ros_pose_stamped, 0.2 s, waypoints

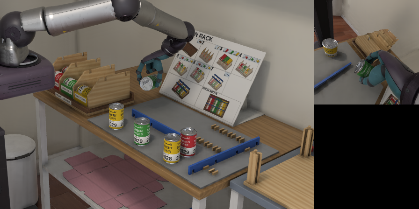R 541 -80 955, -14 -7 -99, -46 89 0, 47, tips 15 14 124, 24 76 125, 6 76 126, -10 43 56, -22 42 51. Base. Camera -618 -1530 1662, 59 71 -39, 78 -63 4
pose: {position: {x: 0.5413, y: -0.0797, z: 0.9547}, orientation: {x: 0.237, y: -0.969, z: 0.018, w: 0.074}}
gripper: {position: 0.0474}
thumb: {thumb_x: 0.0147, thumb_y: 0.0141, thumb_z: 0.1245}
index: {index_x: 0.0238, index_y: 0.0764, index_z: 0.1254}
middle: {middle_x: 0.0061, middle_y: 0.0765, middle_z: 0.1255}
ring: {ring_x: -0.0104, ring_y: 0.0431, ring_z: 0.0560}
little: {little_x: -0.0219, little_y: 0.0415, little_z: 0.0513}
base: {forward: 0.0000, left: 0.0000, turn_left: 0.000}

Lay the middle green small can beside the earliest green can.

pose: {position: {x: 0.5322, y: -0.0523, z: 1.0069}, orientation: {x: 0.291, y: -0.954, z: 0.009, w: 0.076}}
gripper: {position: 0.0326}
thumb: {thumb_x: 0.0180, thumb_y: 0.0448, thumb_z: 0.1174}
index: {index_x: 0.0226, index_y: 0.0618, index_z: 0.1228}
middle: {middle_x: 0.0055, middle_y: 0.0622, middle_z: 0.1214}
ring: {ring_x: -0.0108, ring_y: 0.0428, ring_z: 0.0554}
little: {little_x: -0.0214, little_y: 0.0415, little_z: 0.0514}
base: {forward: -0.0001, left: 0.0001, turn_left: 0.000}
